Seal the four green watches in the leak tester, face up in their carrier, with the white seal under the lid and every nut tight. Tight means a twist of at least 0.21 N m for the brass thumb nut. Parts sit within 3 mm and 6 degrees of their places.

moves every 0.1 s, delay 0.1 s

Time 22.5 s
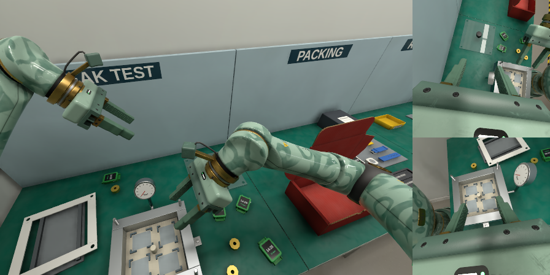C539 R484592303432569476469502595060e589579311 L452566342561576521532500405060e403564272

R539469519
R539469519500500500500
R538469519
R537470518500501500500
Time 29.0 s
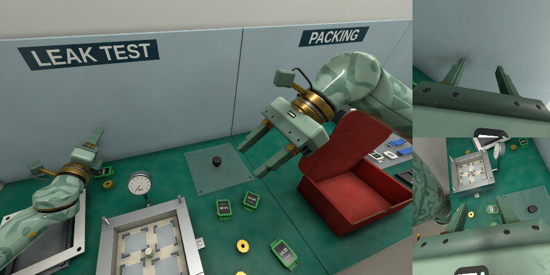C539 R520564312431569478470500595060e617557297 L413587359490498600555416504063e388587238

L497512497483490496500
L498512496482490497500
L499511495482490497500
L500511494482491498500
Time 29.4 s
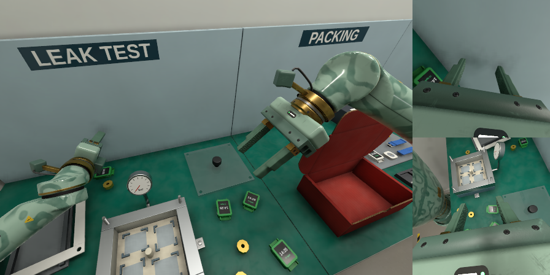C539 R520564312431569478470500595060e617557297 L412592358476523594547418532063e389584243

L500511493482491498500
L500511493482490498500
L500509493482490498500
L500508494482490499500
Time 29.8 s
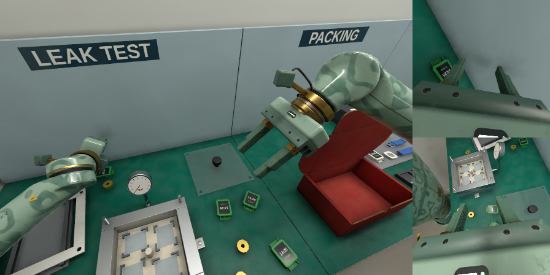C539 R520564312431569478470500595060e617557297 L412597355465547581538428558063e393584250

L501508494482490499500
L501508494482490499500
L500508494483490499500
L499507495483490499500
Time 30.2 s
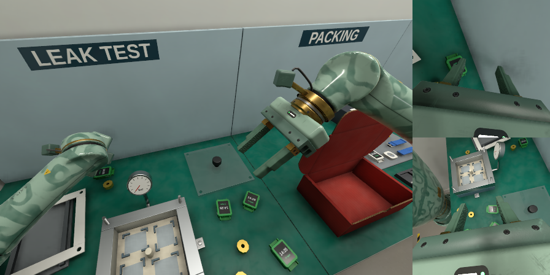C539 R520564312431569478470500595060e617557297 L412601353457567560527446579063e401583259

L499506495483490500500
L500506495482490500500
L500505496483489500500
L499504497484489499500
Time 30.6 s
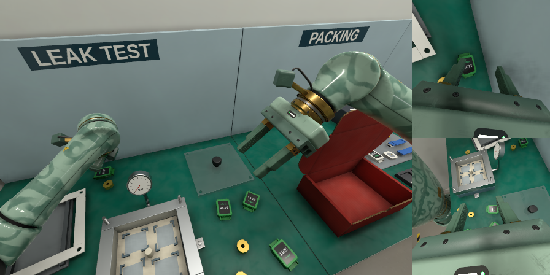C539 R520564312431569478470500595060e617557297 L412604351451580535514468594063e412581268

L498502497484489499500
L498501497485490500500
L499500498488492500500
L499499498491493500500
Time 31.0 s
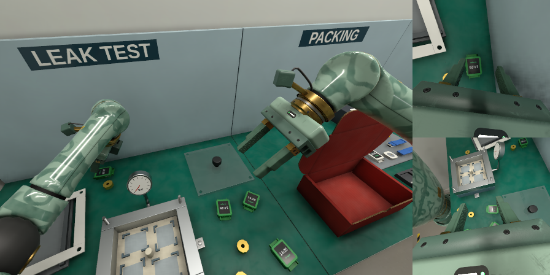C539 R520564312431569478470500595060e617557297 L411606350449585508499490600063e423573276

L499498498494495500500
hold
hold
L499499499
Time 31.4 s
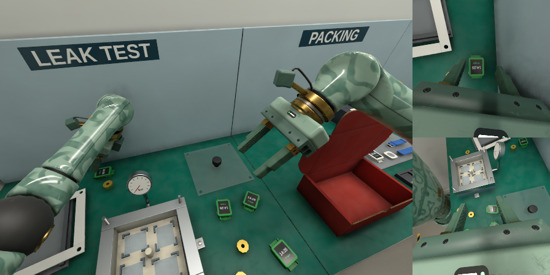C539 R520564312431569478470500595060e617557297 L411606349449586495492500600063e428567280

hold
hold
L497509497
L494518495
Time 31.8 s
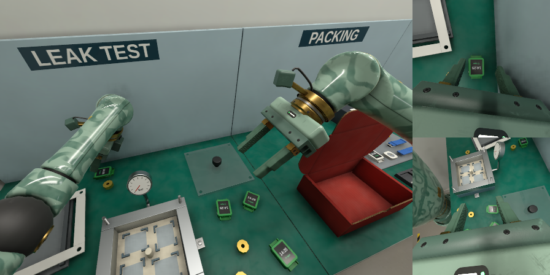C539 R520564312431569478470500595060e617557297 L411606349449586496492500600063e428567280

L493521495
L495517496
L497513497
L499510499
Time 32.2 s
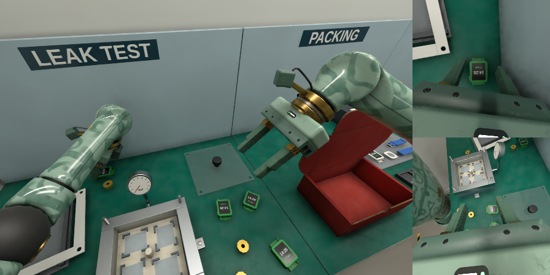C539 R520564312431569478470500595060e617557297 L409613347449586496492500600063e426571278

hold
hold
L500499499
L500499499500500500465
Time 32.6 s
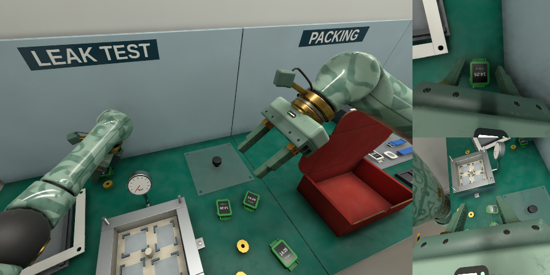C539 R520564312431569478470500595060e617557297 L408616347449586496492500600063e426572278

hold
hold
hold
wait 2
Le497495501
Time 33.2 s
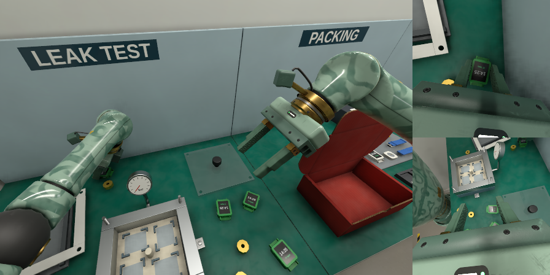C539 R520564312431569478470500595060e617557297 L408616347449586496492500600039e426572278

Le492491502
Le490487503
L500500499e490487503
L500500499e490485504
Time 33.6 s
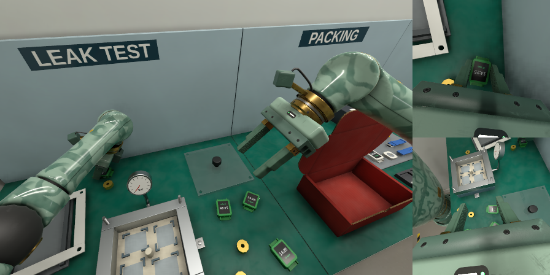C539 R520564312431569478470500595060e617557297 L409616347448585496492500600039e423569278

Le491486503
Le493486503
Le495484504
Le497485503
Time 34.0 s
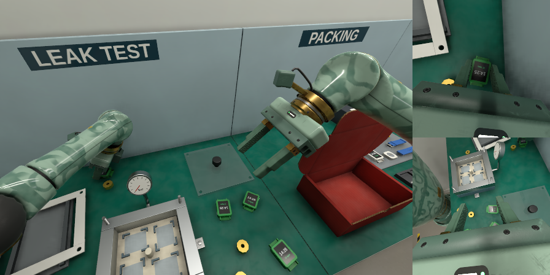C539 R520564312431569478470500595060e617557297 L409616347448586496492500600039e420563279

hold
hold
hold
L502491498498504498500
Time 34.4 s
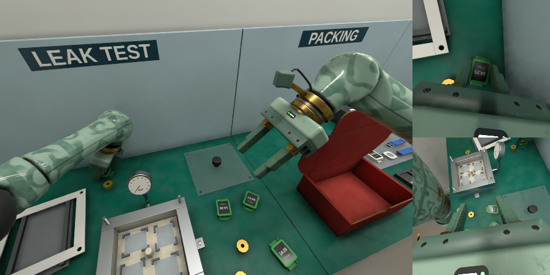C539 R520565313431569478470500595060e617557297 L409616347448586496492500600039e419559280

L505482498496510495500
L508474497495514494500
L511473495495516493500
L512475493496517493500
